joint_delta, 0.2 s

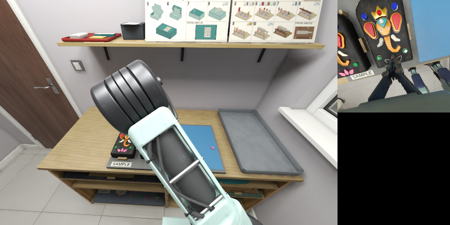R joints -60 39 -33 108 31 43 9, 424 263 104, 0 0 -100, 0 -100 0, 0. Torso joints 387. Base. Camera 5 139 734, 77 4 -64, 5 -100 0

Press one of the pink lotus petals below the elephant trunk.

R505508506500505492496500
